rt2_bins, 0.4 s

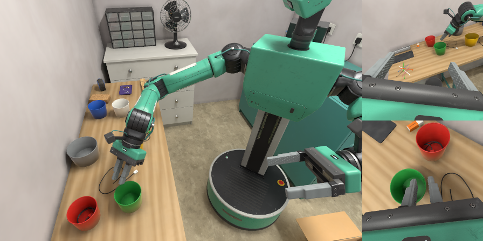R 770 -338 111, 64 0 -77, 1 -100 1, 22. L 642 91 322, 53 -80 -27, -83 -42 -38, 110. Camera 974 48 693, -64 -42 -65, -55 83 0

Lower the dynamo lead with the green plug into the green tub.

0 87 115 128 127 125 93 188 128 128 128 128 128 128 0
